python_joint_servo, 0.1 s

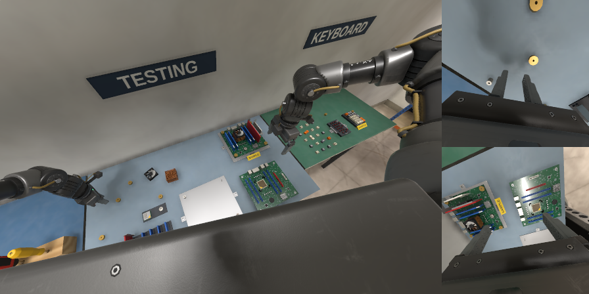R joints 103 48 -124 118 -65 -4 59, 441 -339 272, 0 0 -100, -99 -13 0, 110. L joints 68 58 -120 78 -40 -3 -115, 417 526 52, 0 0 -100, -74 -68 0, 32. Torso joints 931. Base. Camera 119 -14 814, 53 -11 -84, -20 -98 0
right.servo_j([1.792, 0.832, -2.161, 2.061, -1.129, -0.064, 1.038])
right.gripper.move(0.110)
left.servo_j([1.184, 1.007, -2.096, 1.368, -0.698, -0.050, -2.002])
left.gripper.move(0.032)
torso.move(0.931)
base.move(0.000, 0.000, 0.000)

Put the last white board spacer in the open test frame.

right.servo_j([1.792, 0.833, -2.161, 2.060, -1.129, -0.064, 1.037])
left.servo_j([1.173, 1.011, -2.105, 1.217, -0.679, 0.061, -2.099])
base.move(0.000, 0.000, 0.001)
